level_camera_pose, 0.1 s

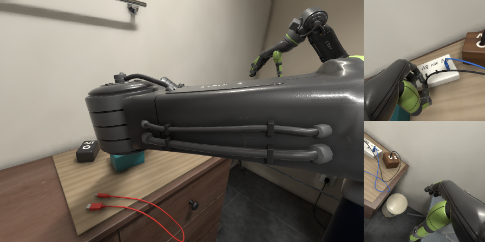R 352 64 707, 0 100 0, -67 0 74, 96, tips 15 -12 123, 21 106 124, 4 106 125, -13 107 122, -28 104 102. L -95 294 608, 11 98 15, 80 0 -60, 5, tips 18 -33 106, 18 -61 108, 6 -45 62, -10 -43 56, -22 -41 50. Base. Camera 378, 2 38 93, 100 -5 0
R588516427500600500433500574096t500500500i500500500m500500500r500500500l500500500 L476574402511598515580500440005t500500500i500500500m500500500r500500500l500500500 B500500500

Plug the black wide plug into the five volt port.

L473573405521594526578500437000t501484491i503516490
